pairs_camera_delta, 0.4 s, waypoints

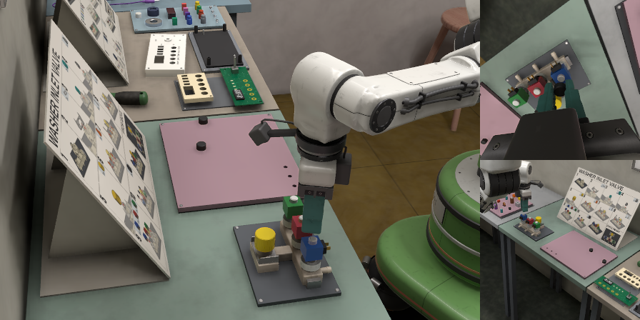R 109 89 1022, -2 83 55, -15 54 -83, 19. Base. Camera 744, 2 -84 -55

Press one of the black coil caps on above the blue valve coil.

position x=+2 y=+14 z=+7 rotation rx=+0.0 ry=-0.1 rz=-0.7 grip=-19 | base forward=+0 left=+0 turn_left=+0.0
